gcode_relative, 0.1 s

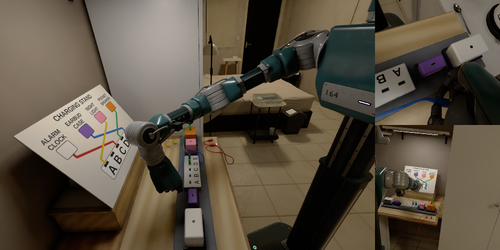R 572 -126 110, -8 -47 -88, -32 85 -42, 2, tips 17 35 106, 19 57 107, 6 45 63, -10 43 56, -22 42 51. Base. Camera 628 283 556, -25 -84 -49, -95 31 -5

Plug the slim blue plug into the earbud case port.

G91 G1 X-1.8 Y5.8 Z5.1 A-0.4 B3.8 C6.5 S0.0
